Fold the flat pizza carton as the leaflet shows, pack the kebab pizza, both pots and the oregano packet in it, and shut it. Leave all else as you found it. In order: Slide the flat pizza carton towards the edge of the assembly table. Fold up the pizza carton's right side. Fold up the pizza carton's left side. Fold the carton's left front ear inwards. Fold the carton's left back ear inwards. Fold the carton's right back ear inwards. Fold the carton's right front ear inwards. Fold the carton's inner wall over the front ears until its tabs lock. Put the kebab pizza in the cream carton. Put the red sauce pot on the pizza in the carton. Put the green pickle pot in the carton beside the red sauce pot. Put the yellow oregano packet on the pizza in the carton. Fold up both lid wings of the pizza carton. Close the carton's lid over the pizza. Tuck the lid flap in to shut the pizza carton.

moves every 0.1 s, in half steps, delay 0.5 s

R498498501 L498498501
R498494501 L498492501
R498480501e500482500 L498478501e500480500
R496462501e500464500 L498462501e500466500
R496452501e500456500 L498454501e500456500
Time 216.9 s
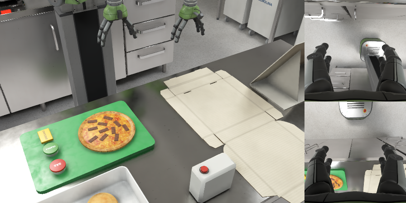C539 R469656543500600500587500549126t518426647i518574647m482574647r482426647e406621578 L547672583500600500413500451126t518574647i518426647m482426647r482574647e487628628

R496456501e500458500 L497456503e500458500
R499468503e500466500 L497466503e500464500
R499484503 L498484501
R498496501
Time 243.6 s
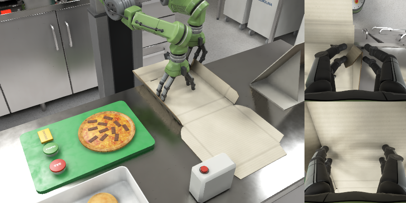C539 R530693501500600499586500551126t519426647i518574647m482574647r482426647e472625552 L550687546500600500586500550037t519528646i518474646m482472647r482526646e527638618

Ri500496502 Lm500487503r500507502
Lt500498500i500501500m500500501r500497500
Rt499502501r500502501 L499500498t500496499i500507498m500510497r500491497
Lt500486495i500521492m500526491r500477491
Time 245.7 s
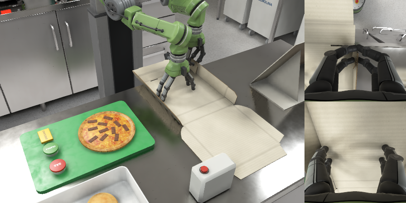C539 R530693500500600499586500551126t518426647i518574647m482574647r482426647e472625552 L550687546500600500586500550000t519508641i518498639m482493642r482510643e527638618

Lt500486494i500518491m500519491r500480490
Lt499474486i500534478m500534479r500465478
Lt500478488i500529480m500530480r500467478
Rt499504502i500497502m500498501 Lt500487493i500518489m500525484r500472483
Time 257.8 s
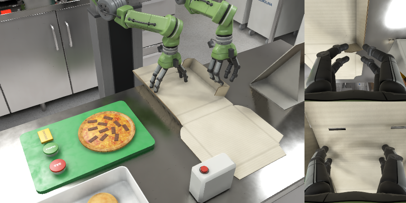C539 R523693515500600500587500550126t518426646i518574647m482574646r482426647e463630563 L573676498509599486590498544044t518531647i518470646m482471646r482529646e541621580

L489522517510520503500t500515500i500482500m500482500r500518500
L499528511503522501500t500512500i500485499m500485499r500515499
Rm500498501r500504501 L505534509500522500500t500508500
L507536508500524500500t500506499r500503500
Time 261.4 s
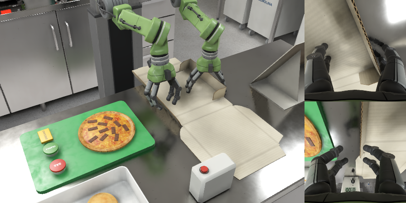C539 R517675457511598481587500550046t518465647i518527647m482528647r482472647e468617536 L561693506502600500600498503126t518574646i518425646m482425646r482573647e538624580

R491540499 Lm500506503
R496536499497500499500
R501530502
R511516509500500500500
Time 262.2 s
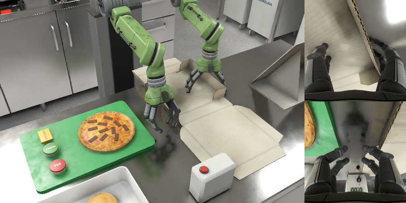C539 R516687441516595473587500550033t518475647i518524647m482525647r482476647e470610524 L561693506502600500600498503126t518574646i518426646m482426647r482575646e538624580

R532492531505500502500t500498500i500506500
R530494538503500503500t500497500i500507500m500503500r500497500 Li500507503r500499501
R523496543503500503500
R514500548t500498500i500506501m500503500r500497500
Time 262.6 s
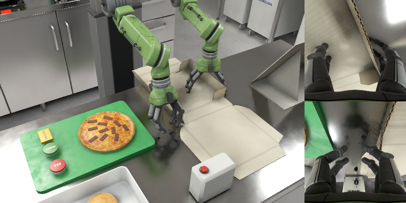C539 R521687444514596476587500550035t518474647i518525646m482526647r482474647e473607524 L561693506502600500600498503126t518574646i518426647m482426647r482575647e538624580

R506498549i500505501
R497500552t500499500i500504500
R489500548t500501500i500501500m500499500r500501500 Lm500506502
R479500543t500501500i500499500 Li500508502
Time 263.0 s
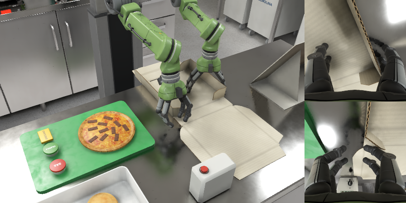C539 R527686450513597478587500550043t518471647i518530646m482529647r482471647e476607525 L561693506501600500600499503126t518574646i518426647m482426647r482573646e538624580

R475498536i500497500
R482500521
R492500507i500497500
hold
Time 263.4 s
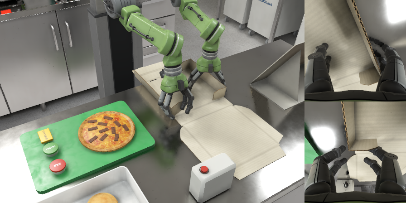C539 R528686460512597479587500550049t518469647i518535647m482531647r482469647e474614534 L561693506501600500600499503126t518574646i518425647m482426647r482574647e538624580

Rt500503500i500499500m500496500r500504500 Li500507503
R501500502t500505499i500493498m500493498r500507498
R501500502t500514496i500479494m500479494r500521494
Rt500522492i500466487m500468487r500532487
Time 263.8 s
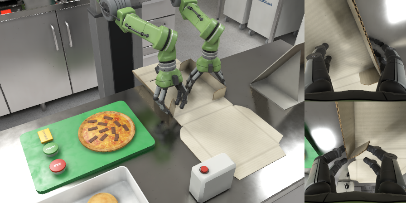C539 R524686466512597479587500550046t518470647i518533647m482530647r482470647e469621541 L561693506502600500600498504126t518574646i518426646m482426647r482574647e538624580

Rt500513495i500481494m500482493r500519493
Rt500505500i500498502m500497501r500504501
Rt500499503i500508506m500506505r500497504
R501498504t500500501i500503502m500502502r500499501
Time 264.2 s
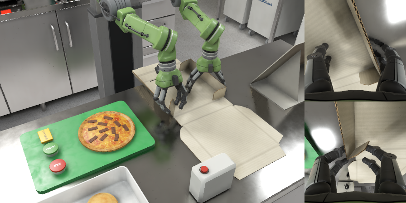C539 R524686466512597479587500550038t518474646i518528646m482524646r482475646e469621541 L561693506502600500600498503126t518574646i518426647m482426646r482574647e538624580

Rt500501498i500496496m500497497r500502497
Rt500501497i500495495m500497496r500501497
Rt500501498i500497497
hold
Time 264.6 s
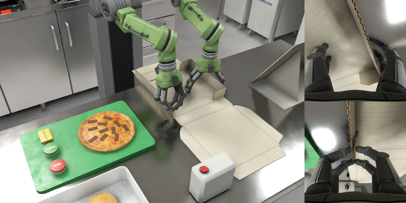C539 R524686466512597479587500550007t518487643i518510642m482506641r482491642e469621541 L561693506501600500600499503126t518574646i518426647m482426646r482574647e538624580

hold
Rt500497503i500505505m500507506r500497504
Rt500508498i500489498m500491499r500513496
R499498504t500520491i500472486m500475487r500529484
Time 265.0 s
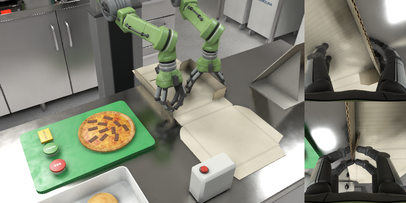C539 R524686466512597479587500550008t518485642i518510640m482506639r482490641e470621541 L561693506501600500600499503126t518574646i518426647m482426646r482574647e538624580

Rt500521489i500471482m500473483r500529482
Rt500520489i500475483m500475482r500528481
R501498504t500524488i500472482m500471481r500531480
R503494503t500512495i500485492m500485492r500517491
R509486501t500499500i500499500m500500501r500500501
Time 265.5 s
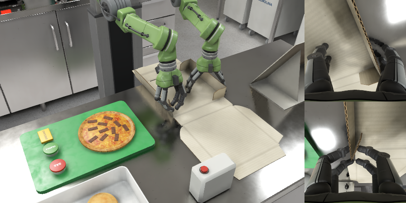C539 R524686466512597479587500550004t518487643i518507642m482505641r482493642e470621541 L561693506502600500600498503126t518574646i518426647m482426646r482574647e538624580

R512478498i500500499m500501500r500499500
R511470494t500499499i500501499m500501499r500499499
R506472494t500500499i500502500m500501499r500499499
R504472494t500500499i500503500m500502499r500498499
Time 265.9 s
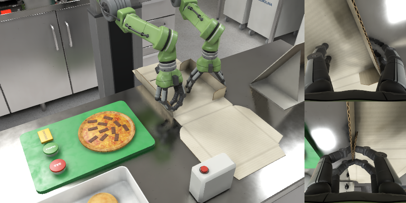C539 R524686466512597479587500550001t518489643i518506641m482503641r482494642e470621541 L561693506501600500600499503126t518574646i518426647m482426646r482574647e538624580

R502474495t500492501i500512503m500513503r500489502
R502474495t500490502i500515504m500516504r500487503
R501480496t500493502i500513504m500515504r500488503
R500490500t500497502i500508502m500509502r500492502
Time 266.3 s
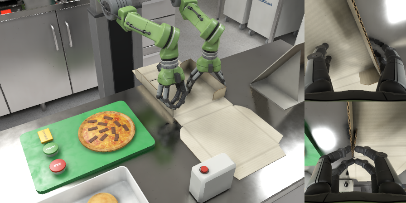C539 R526682466512597479587500550006t519484644i518506641m482505642r482491643e471619540 L561693506501600500600499503126t518574646i518426647m482426647r482574647e538624580

Ri500505501m500505501
Rt500499501i500503501m500503501
hold
hold
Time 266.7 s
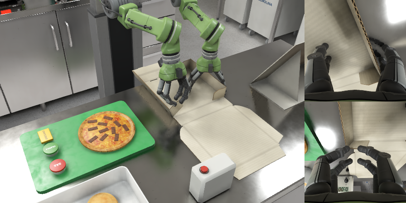C539 R527676464512597479587500550026t519477645i518519645m482518644r482481645e472616539 L561693506501600500600499503126t518574646i518426647m482426647r482574647e538623580

R469500534503500501500t500501500i500499500m500499500 Li500507502
R438500566508500504500i500499500m500499500r500500501
R421502584510500505500 Lm500506503r500499500
R421502584508500506500 Li500507503
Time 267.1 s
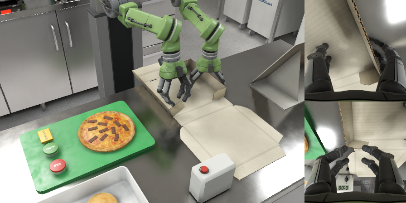C539 R527675464512597479587500550035t519475647i518525646m482525646r482475646e472616539 L561693506501600500600499503126t518574646i518426647m482426647r482574647e538623580

R423504584508500506500
R424504581510500505500
R424502581511500507500 Li500506502m500505502
R423502584511500507500
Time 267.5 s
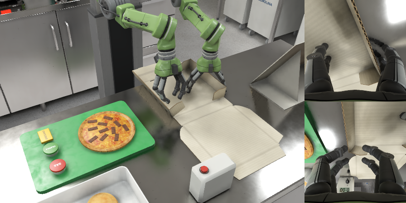C539 R519675473511598482587500550034t519475647i518525647m482525646r482475647e464622548 L561693506501600500600499503126t518574646i518426646m482426646r482574647e538624580

R423504584511500507500m500501500 Li500506502
R423504584511500507500e451498568
R425502583511500507500e452488570 Li500505502m500505501e494508502
R426502581511500507500e454488569
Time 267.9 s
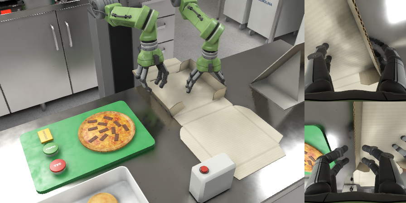C539 R504676488508599486587499550033t519475647i518525647m482525646r482475647e455627559 L561693506501600500600499503126t518574646i518427647m482426647r482574646e538623580

R431504575510500505500
R441504561508500504500
R459518533506500504500 Lm500504502
R475532507 Lr500500501
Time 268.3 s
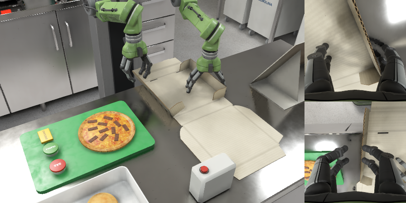C539 R488677506504600493587500550033t519475647i518525647m482525646r482475647e444629573 L561693506501600500600499503126t518574646i518427647m482426647r482574646e538623580

R485540494 Li500505502
R490542495
R496538499 Lr500498501
R500530500 Lr500497501
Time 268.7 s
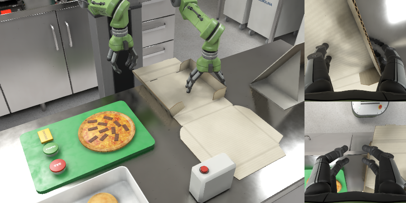C539 R474677521502600499587499550033t519475647i518525647m482525646r482475647e435627587 L561693506501600500600499503126t518574646i518426647m482426647r482574646e538624580

R510516505
R519504512t500499500i500501500r500499500 Lr500497501
R527494516
R530490519t500497500i500503500m500502500r500497500
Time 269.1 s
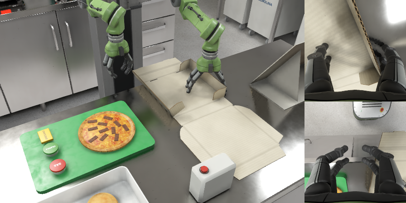C539 R470685521500600500587500550033t519475647i518525647m482525646r482475647e434629589 L561693506502600500600498503126t518574646i518426647m482426647r482576646e538624580

R536492517t500497500i500503500m500504500
R541494515m500505501 Lr500498501
R548496509t500497500i500503500m500507501r500497500
R549496502m500507501
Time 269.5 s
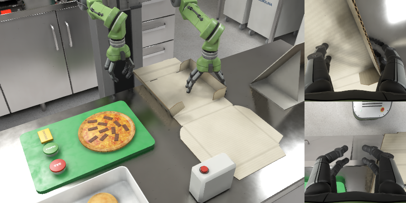C539 R473689522500600500587500550034t519475647i518525647m482525646r482475647e434631589 L561693506502600500600498504126t518574646i518426647m482426647r482574647e538624580

R548496492t500498500i500503500m500507500
R545498484
R540498474i500501500r500499500 Lm500505501
R533498467i500499500m500499500r500500499
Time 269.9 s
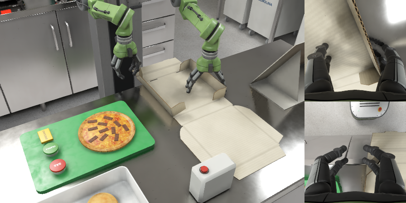C539 R479687525500600500587500550040t519472647i518528647m482526646r482472647e434631588 L561693506502600500600498504126t518574646i518426647m482426647r482574647e538624580

R525498462t500501500m500497500
R516498461m500496500 Lr500497501
R508498474
Rm500497499
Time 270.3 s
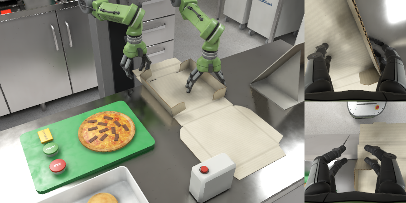C539 R490687523500600500587500550045t519470647i518531647m482534647r482470647e441632580 L561693506502600500600498504126t518574646i518426647m482426647r482574647e538624580

R500500500 Li500506502r500498500
Rt500503500i500497500m500499500r500502501 Lm500505502
Rt500503499i500495499m500496499r500504500
R501500502t500513496i500481494m500481495r500519495 Lm500504502
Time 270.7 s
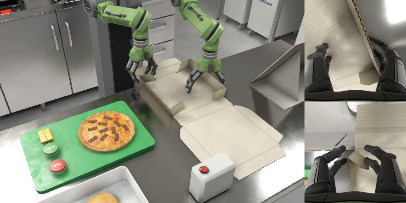C539 R495687516500600501587500550044t519470647i518530647m482532647r482470646e445631574 L561693506502600500600498504126t518574646i518426647m482426646r482574647e538624580

Rt500522492i500468487m500467487r500532487
Rt500521492i500471487m500469487r500531486 Lm500504502r500501500
Rt500493504i500511506m500511505r500491504
Rm500516508r500488506 Lm500504502
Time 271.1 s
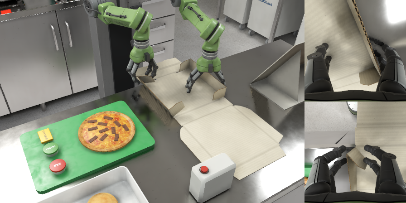C539 R495687515500600500587500550041t519472647i518529647m482529646r482471647e446631574 L561693506502600500600498504126t518574646i518426647m482426646r482572647e538624580

R503498501t500492505i500514508m500513507
Rt500501500i500498500m500498500r500503500
Rt500512496i500481493m500481493r500519493 Li500505502
R500500500t500520491i500470485m500469485r500531485 Lr500499501
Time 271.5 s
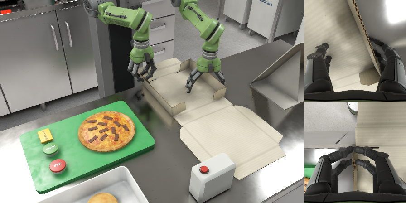C539 R495687515500600500587500550000t519491640i518502637m482507639r482489641e446631574 L561693506501600500600499503126t518574646i518426647m482426647r482573647e538624580

Rt500516493i500476488r500528487
Rt500515492i500479487m500476485r500529483
R503498501t500509495i500487493m500483491r500521489
Rt500502499i500497499m500492497r500512495
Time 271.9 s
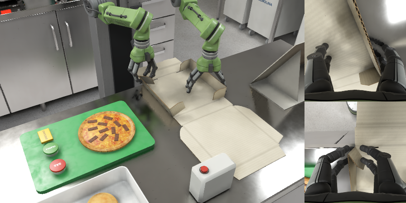C539 R496687515500600500587500550021t519481646i518518646m482521647r482478647e446631574 L561693506501600500600499504126t518574646i518426647m482426647r482574646e538624580

Rt500495501i500506502m500501501r500503499
Rt500490503i500514505m500508504r500495502 Lm500504501r500497501
hold
Rt500505498i500494497m500491496r500512495
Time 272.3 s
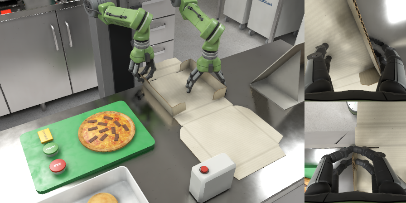C539 R496687515500600500587500550000t519491642i518501640m482506641r482490643e446631574 L561693506501600500600499503126t518573646i518426647m482426647r482575646e538624580

Rt500521490i500473484m500472484r500530484 Lr500498501
Rt500526486i500465477m500465477r500537476
Rt500517490i500476484m500471480r500533478 Lm500503502
Rt500511494i500485491m500478487r500526485
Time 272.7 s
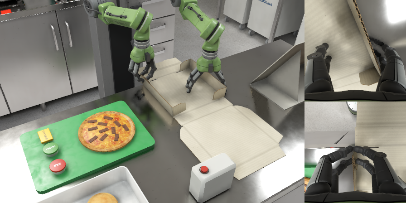C539 R496687515500600500587500550005t519486644i518507642m482509643r482487644e446631573 L561693506502600500600498504126t518574646i518426647m482426647r482575646e538624580

Rt500505498i500494497m500486493r500518491 Li500505502
Rt500498500i500502501m500495498r500509496
Rt500491503i500511505m500504502r500499500
Rt500489504i500515506m500508503r500495502
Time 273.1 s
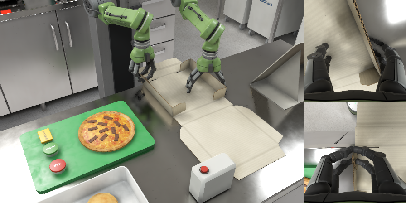C539 R496687515500600500587500550000t519491642i518501639m482506642r482489644e446631573 L561693506502600500600498503126t518574646i518426647m482426647r482574647e538624580

Rt500497501i500505502m500501500r500503499
Rt500514494i500482490m500482490r500521489 Lm500504501
Rt500527486i500466477m500466478r500536477
Ri500471480r500534478
Rt500514492i500481488m500474484r500530482
Rt500507496i500490495m500482490r500522488
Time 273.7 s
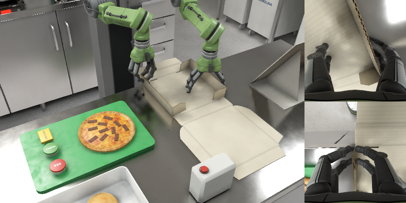C539 R496687515500600500587500550011t519483645i518510644m482510644r482486645e446631573 L561693506502600500600498503126t518574646i518426647m482426647r482574647e538624580

Rt500501499i500498500m500491496r500513494
Rt500494502i500507503m500499500r500504498
Rt500488504i500516506m500508503r500495502
hold
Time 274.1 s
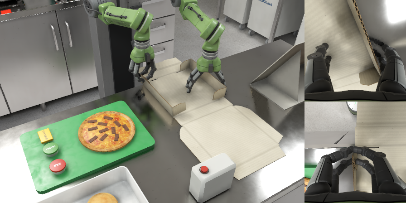C539 R496687515500600500587500550000t519491641i518501639m482506642r482490643e446631573 L561693506502600500600498503126t518574646i518426647m482426647r482574647e538624580

Rt500506498i500494497m500491496r500512495
Rt500522490i500472484m500472484r500530483
Rt500527486i500465477m500466478r500537476
Rt500517490i500477484m500471480r500533478
Rt500510494i500486492m500478487r500526485
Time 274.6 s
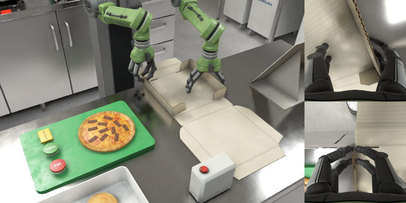C539 R496687515500600500587500550018t519480645i518514644m482512644r482485645e446631573 L561693506502600500600498503126t518574646i518426647m482426647r482574647e538624580

Rt500504498i500495498m500486493r500518491
Rt500497501i500503502m500495498r500509496
Rt500491503i500512505m500504502r500499500 Lr500497501
Rt500489504i500516506m500508503r500496501
Rt500497501i500505502m500501500r500503498 Li500504501m500503501
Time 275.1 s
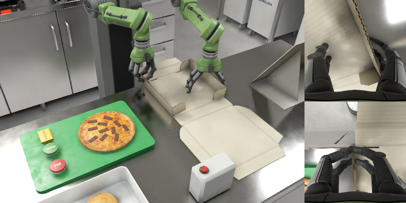C539 R496687515500600500587500550000t519491641i518501638m482506642r482489643e446631573 L561693506502600500600498503126t518574646i518426647m482426647r482574647e538624580

Rt500514494i500482490m500482490r500521489
Rt500527486i500465478m500466478r500536478
Rr500534478 Lr500499501
Rt500514493i500482489m500474484r500530482
Rt500507496i500490495m500482490r500522488 Li500505502
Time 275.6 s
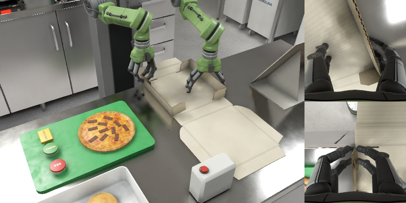C539 R496687515500600500587500550016t519481645i518513644m482512644r482486645e446631573 L561693506502600500600498503126t518574646i518426647m482426647r482573647e538624580

Rt500501500i500499501m500490496r500513495 Lm500504502r500498501
Rt500494502i500508504m500499500r500504499
Rt500488504i500516506m500508503r500495502
hold
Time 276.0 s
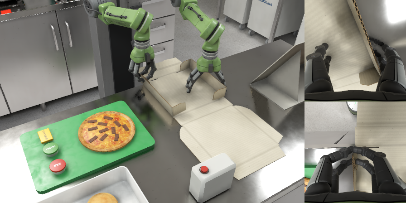C539 R496687515500600500587500550000t519491641i518501638m482506642r482490643e446631574 L561693506502600500600498503126t518574646i518426646m482426646r482574647e538624580

Rt500506498i500493497m500491496r500512495
Rt500522490i500472484m500472484r500530483 Li500505503r500497501
Rt500527486i500465477m500466477r500537476
Rt500517490i500477484m500471480r500533478
Rt500510495i500486492m500478487r500526485 Lr500498500
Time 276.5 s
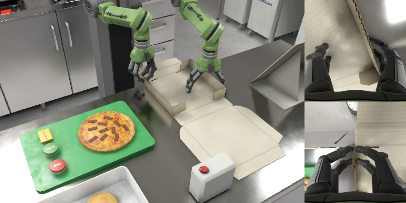C539 R496687515500600500587500550014t519482644i518511643m482511644r482486645e446631573 L561693506502600500600498503126t518574646i518426646m482426647r482575647e538624580

R501496502t500506496i500491495m500483490r500521488
R502490506t500500499i500499499m500490495r500514493
R503482509t500492503i500513505m500503501r500501499 Li500504501
R501474510t500481505i500528508m500518504r500486503
R498470511m500520505r500484503 L499510504500498494500
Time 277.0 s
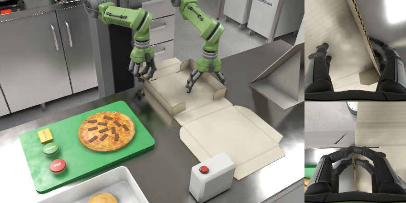C539 R496687515500600500587500550000t519491641i518501638m482506642r482490643e446631573 L561693506502600500600498503126t518574646i518426647m482426647r482573647e538624580

R493474511m500517503r500485502 Lr500500501
R494474508t500498501i500505501m500506501
R496476506r500499500
R498476505i500499500r500502500 Lr500499500
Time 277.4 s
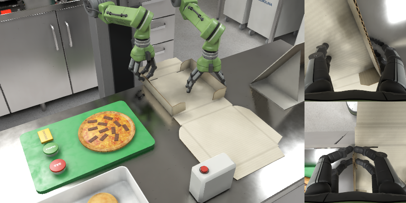C539 R496685516500600500587500550006t519485643i518508641m482509643r482487644e446631574 L561693506501600500600499503126t518574646i518426647m482426647r482573647e538624580

Rt500501500
R499496503 Lm500504501
Rt500501500i500499500
Lr500499501
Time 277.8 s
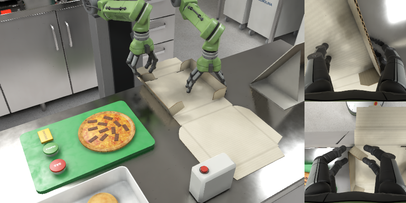C539 R495679518501600500587500550041t519471646i518528647m482527647r482471647e445629575 L561693506501600500600499503126t518574646i518426647m482426647r482575646e538624580

Rt500502500i500499500
Rt500501500i500499500
Lr500498501
R499500498 Lm500504502r500497501
